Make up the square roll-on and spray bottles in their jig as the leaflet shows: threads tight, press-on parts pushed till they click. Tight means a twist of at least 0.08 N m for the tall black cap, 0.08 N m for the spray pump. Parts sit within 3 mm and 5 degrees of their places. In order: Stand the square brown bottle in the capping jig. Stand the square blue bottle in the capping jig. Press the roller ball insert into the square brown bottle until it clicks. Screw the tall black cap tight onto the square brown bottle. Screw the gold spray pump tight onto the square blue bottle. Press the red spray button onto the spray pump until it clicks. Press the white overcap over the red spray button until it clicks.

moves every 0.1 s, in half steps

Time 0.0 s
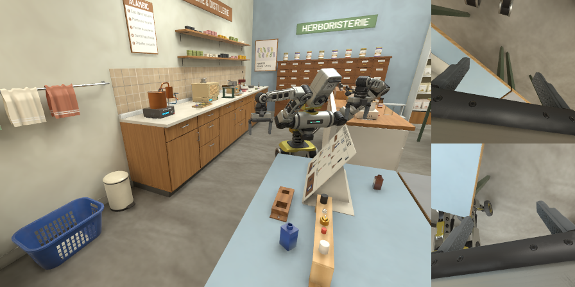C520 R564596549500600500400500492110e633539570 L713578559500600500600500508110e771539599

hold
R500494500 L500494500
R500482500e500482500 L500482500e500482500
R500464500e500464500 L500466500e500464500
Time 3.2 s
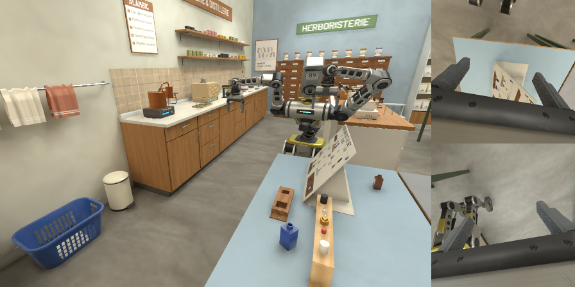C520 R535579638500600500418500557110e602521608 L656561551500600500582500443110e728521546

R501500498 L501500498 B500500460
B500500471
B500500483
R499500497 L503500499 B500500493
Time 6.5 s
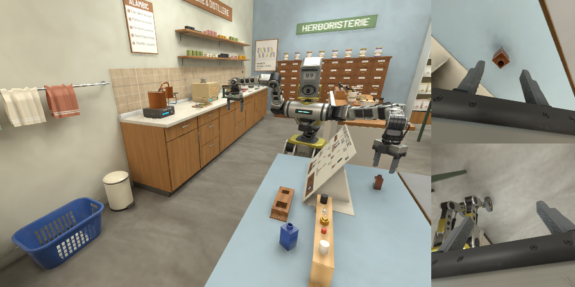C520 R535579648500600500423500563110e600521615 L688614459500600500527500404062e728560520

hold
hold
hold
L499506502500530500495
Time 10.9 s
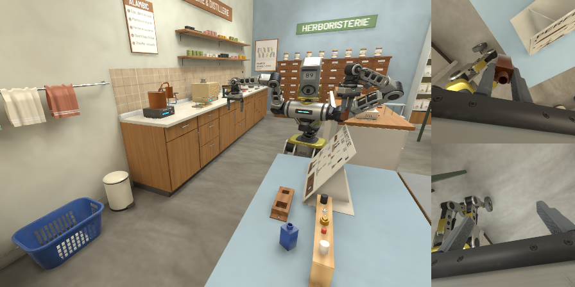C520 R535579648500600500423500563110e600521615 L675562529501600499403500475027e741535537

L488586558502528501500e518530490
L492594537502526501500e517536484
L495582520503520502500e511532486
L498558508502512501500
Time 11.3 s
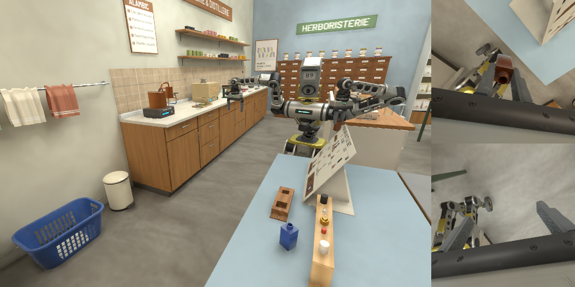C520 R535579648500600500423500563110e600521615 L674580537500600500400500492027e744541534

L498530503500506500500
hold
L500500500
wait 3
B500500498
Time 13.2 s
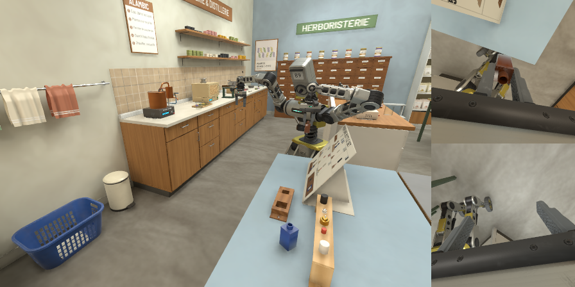C520 R552579702500600500454500589110e598521648 L634583544500600500406500535027e694543513

B500500420
R502500501 B500500421
B501500423
B501500426
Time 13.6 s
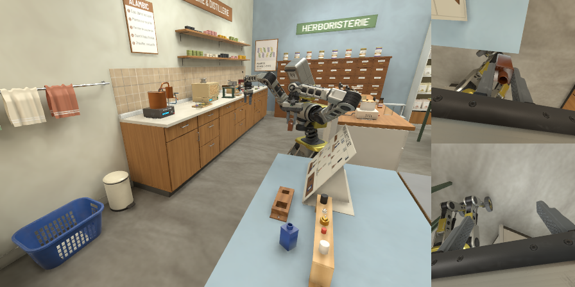C520 R572579729500600500477500597110e603521665 L613583556500600500417500557027e664543511

B500500430
R500500500 L502498501 B500500436
B501500443
R498500499 B501500450
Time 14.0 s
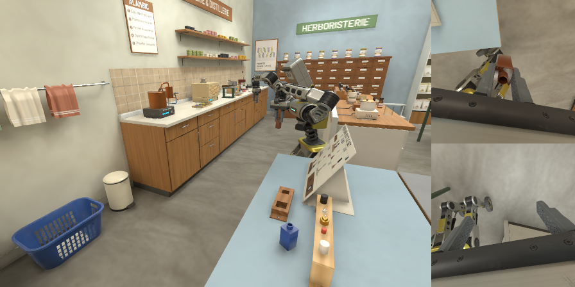C520 R594579747500600500498500600110e611521678 L599583570500600500431500572027e639543515

B500500458
L501500498 B500500466
B500500475
R498500499 B500500485
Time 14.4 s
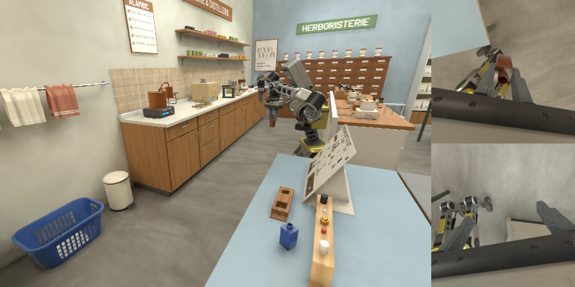C520 R608579756500600500510500600110e616521685 L591583579500600500440500580027e627543519

R497500498 L501500498502498501500 B501500495
B506500499
L501500498500500500500 B516500498
B527500495
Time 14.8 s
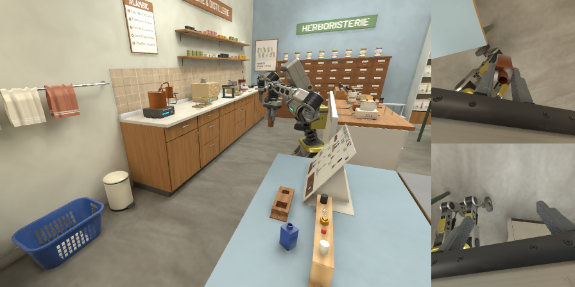C520 R608578757500600500511500599110e613522685 L589583580499600500441499581027e623543520

B538500493
B547499492
B554499491
B559499490
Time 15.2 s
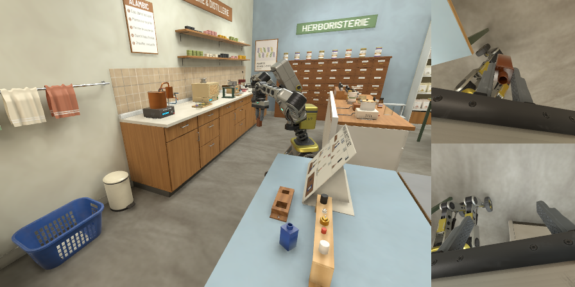C520 R590579761500600500514500599110e595522689 L567583585500600500443500582027e601543523

L497500501 B563500489
B566500489
B567499489
B565499489
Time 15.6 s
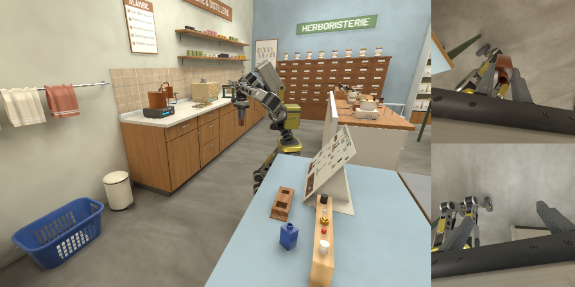C520 R566579768500600500517500599110e569522696 L537583593500600500446500584027e569543530

B562499489
B558500490
B551500491
B543500492
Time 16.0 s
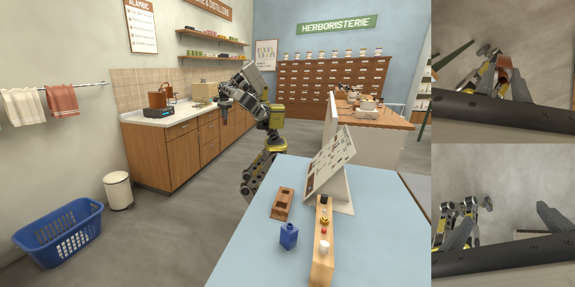C520 R544579774500600500520500598110e545522702 L510583600500600500449500586027e540543536

B534499494
B525499496
B514500498
B505500502
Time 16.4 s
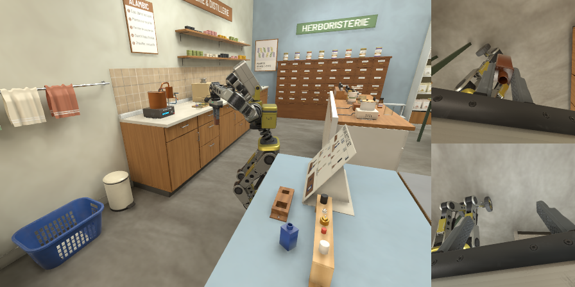C520 R535579778500600500522500598110e535522705 L498583604500600500450500586027e527543540

B502500514
B504500531
R496500500 B507501547
L499502497 B509501558
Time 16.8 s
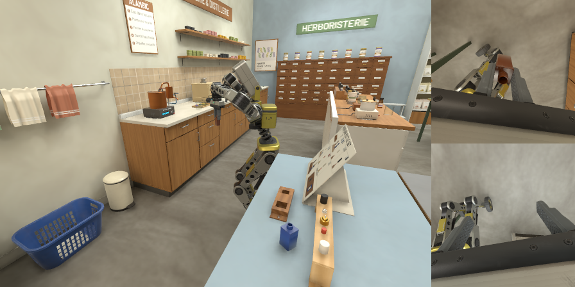C520 R523579773500600500513500599110e528522701 L501583597500600500443500582027e535543535

B510501562
B510500559
B509500551
B506500537
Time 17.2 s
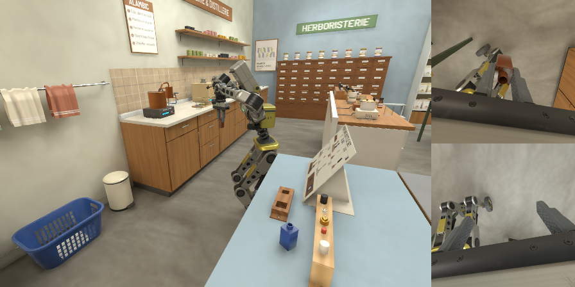C520 R500579762500600500497500600110e516522691 L506583584500600500430500572027e552543528

B503500520
B502500507
R503500502 L499498502 B504500504
B509500509
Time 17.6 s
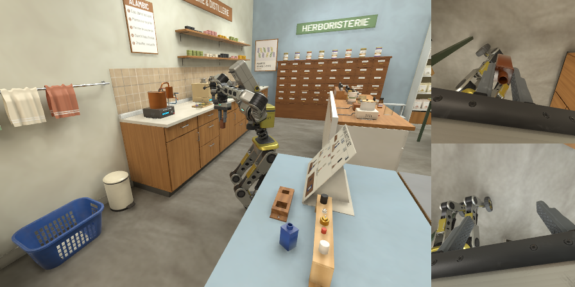C520 R492579757500600500491500600110e513522688 L508583580500600500426500568027e555543527

B515500516
B520500522
R496502500 B525501527
L500500500 B530501532
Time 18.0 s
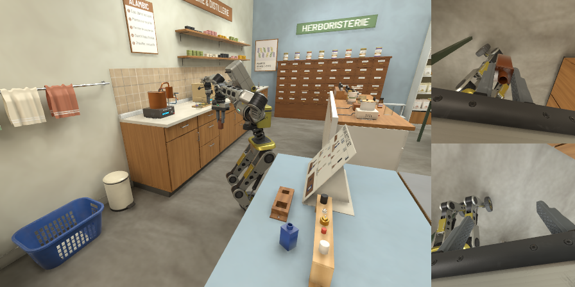C520 R480579752500600500486500599110e502522683 L505583576500600500423500564027e555543525

B534501537
B538501542
B542502547
B546503551
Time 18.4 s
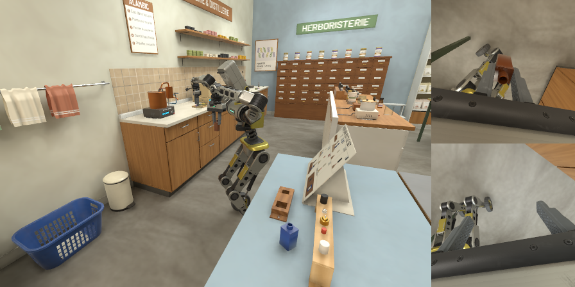C520 R453579737500600500475500597110e482522671 L499583566500600500416500554027e554543521

R499500497 B550503555
L501500498 B553503559
B556503562
B560503566
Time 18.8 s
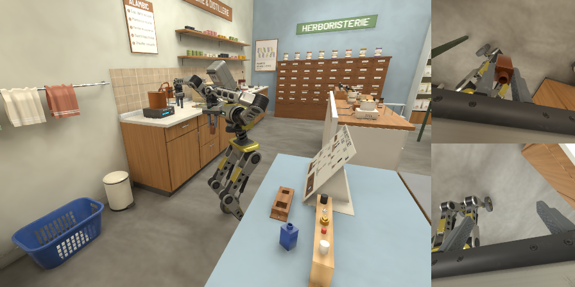C520 R417579711500600500458500591110e457522649 L493583550500600500408500539027e555543515

B563504569
B565504572
B567505574
R501498498 B569505576
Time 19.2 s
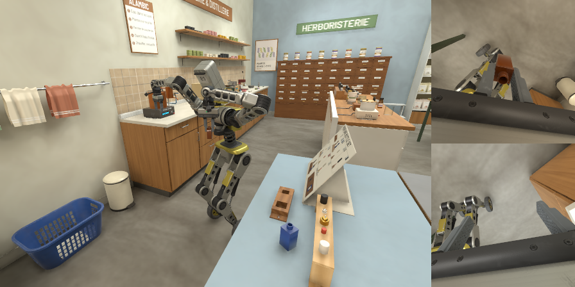C520 R380579670500600500440500580110e432522618 L488583529500600500402500518027e556543508

B571505578
B572505580
B573506581
B574506581
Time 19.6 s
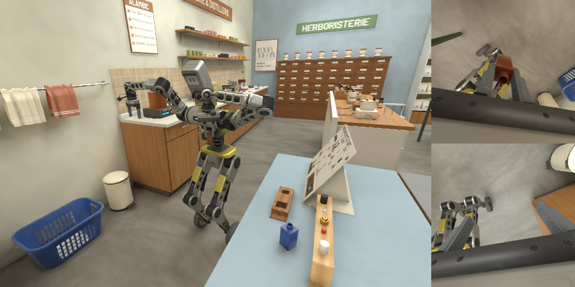C520 R347579608500600500421500561110e413522577 L489583501500600500400500491027e560543500

B574505582
B574505582
R500500500 L502500501 B573506581
B573506580
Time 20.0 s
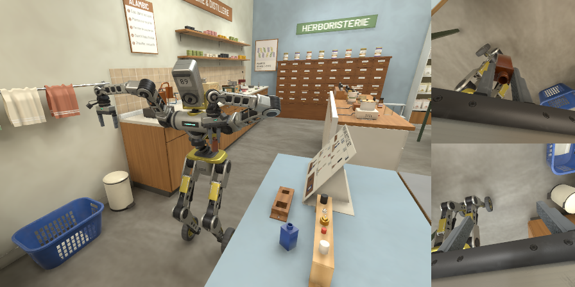C520 R333579545500600500408500539110e404522531 L497583477500600500406500467027e566544494

B572505580
B571505579
B569505576
B567505574
